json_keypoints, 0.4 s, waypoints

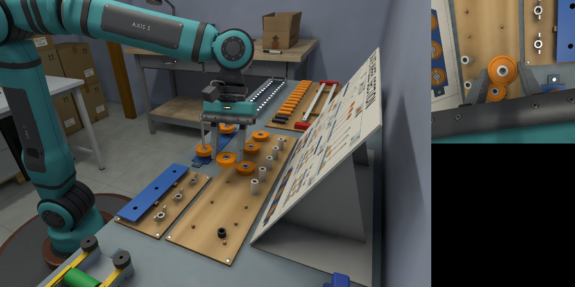R 644 71 68, 5 -37 -93, -99 -13 0, 47. Camera 869 -404 397, -41 77 -49, 90 43 -6
{"arm": {"points": [638.6, 115.1, 179.8, 677.1, 75.0, 68.3, 611.2, 66.6, 68.4]}}

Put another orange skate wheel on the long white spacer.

{"arm": {"points": [583.6, 163.6, 265.0, 632.4, 141.9, 153.8, 585.1, 110.2, 153.8]}}
